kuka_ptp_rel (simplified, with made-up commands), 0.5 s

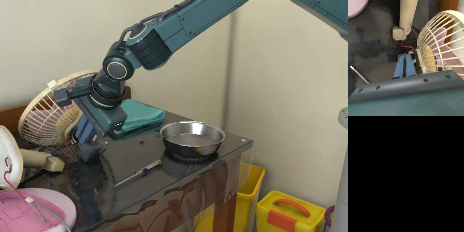R joints -17 58 70 37 30 -55, 648 35 73, 37 -44 -82, 61 -55 57, 5. Camera 536 856 426, -8 -93 -35, -100 7 4

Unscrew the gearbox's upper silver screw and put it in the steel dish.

PTP_REL {A1 -0.33, A2 0.14, A3 0.03, A4 0.48, A5 -0.10, A6 -15.51}
GRIP(0.0)
